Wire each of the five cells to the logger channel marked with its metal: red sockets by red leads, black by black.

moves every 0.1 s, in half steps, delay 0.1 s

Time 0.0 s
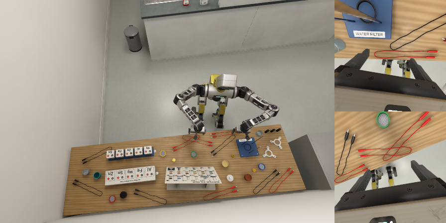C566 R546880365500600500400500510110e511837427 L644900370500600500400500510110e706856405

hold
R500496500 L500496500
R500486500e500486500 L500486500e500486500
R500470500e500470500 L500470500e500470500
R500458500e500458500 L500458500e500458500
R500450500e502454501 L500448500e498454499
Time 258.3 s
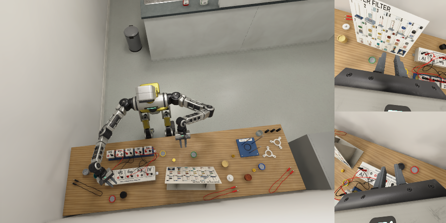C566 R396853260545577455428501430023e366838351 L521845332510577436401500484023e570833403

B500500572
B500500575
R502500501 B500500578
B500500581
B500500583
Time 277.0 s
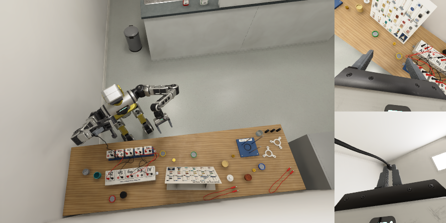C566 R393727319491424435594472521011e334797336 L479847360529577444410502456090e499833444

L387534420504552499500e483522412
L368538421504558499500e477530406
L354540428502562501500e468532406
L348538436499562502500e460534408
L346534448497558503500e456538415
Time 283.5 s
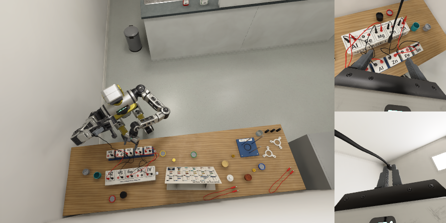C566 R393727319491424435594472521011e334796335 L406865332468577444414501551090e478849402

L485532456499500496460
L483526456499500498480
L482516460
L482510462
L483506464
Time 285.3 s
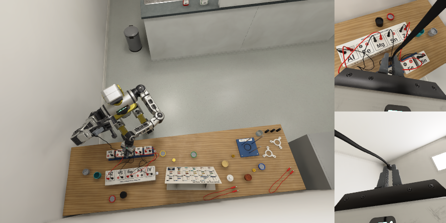C566 R393727319491424435594472521011e334796335 L399871316470577444414503551011e466850393

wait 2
R515520477508492500500 L509476507500496500500
R532544453519482499500 L517452515500494500500
R547568430532472499500 L523428523502490501500
R556582418538466496500 L529416529502486501500
R558594412543464496500 L537416538502482501500
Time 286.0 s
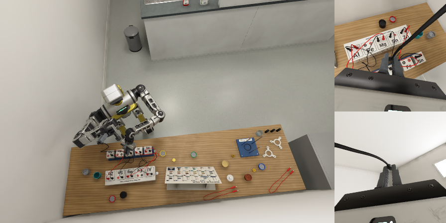C566 R402740305504439421588465531011e336803331 L403857321474578443411503545011e469843395

R557602416546466492500 L545436546501480502500
R553608423549468489500 L550490552503478503500e540488534
R549614429552470486500e509544482 L548540549504478501500
R543620435555472482500 L537558538504482501500
R537624444558476479500 L526548526502488501500
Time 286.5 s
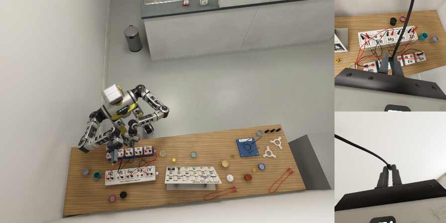C566 R415769285525477406572440533011e339816325 L415857333483578440404501527011e479842403

R533630451561480474500 L513526514
R528632458563484470500 L505510505
R523632469565490469500
R519630478565494469500e505550489
R516626488566498467500e505550491
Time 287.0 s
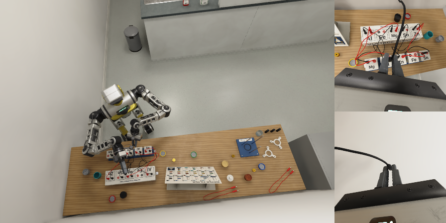C566 R422804275537523410548413498011e341830320 L417860334485579440403500525011e481844405

R510620493566504465500e504550493
R508612500566508465500e504550495
R507606506564512466500
R505598512564516466500
R503592513564520466500
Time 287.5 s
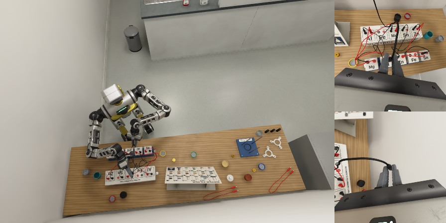C566 R424833276545558431516419443011e342844319 L417860334485579440403500525011e481844405

R502582515561522467500
R501574517558524471500
R501564517556526472500
R501560517553526473500
R501562519553528473500
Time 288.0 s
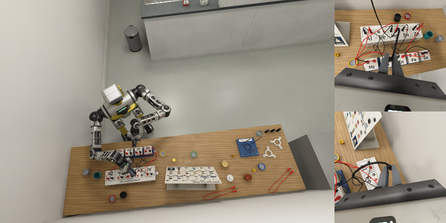C566 R425852280551574456481460410011e342856320 L417860334485579440403500525011e481844405

R501568517551528475500
R500580515543524479500
R501590511533518485500
R500594506522512490500e473554515
R501594504510506494500
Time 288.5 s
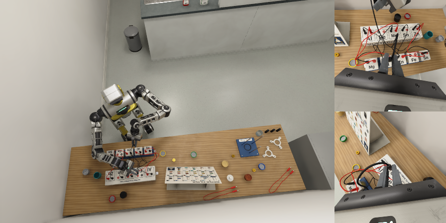C566 R425874283558577473460498409011e338870324 L417860334485579440403500525011e481844405

R499594502
R500590500500500500500
R500580500
R500566500
R499538502
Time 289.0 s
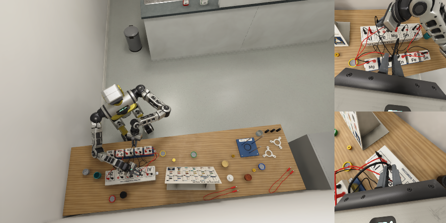C566 R425896284558577473459500409011e334881328 L417860334485579440403500525011e481844405

R500514500
hold
hold
hold
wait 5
R500512500
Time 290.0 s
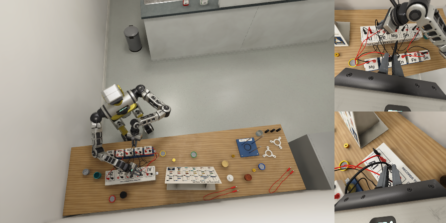C566 R425898284558577473459499409011e333881329 L417860334485579440403500525011e481844405

R499524502
R498528501502502501500
R498524501
R500518500
R502514501
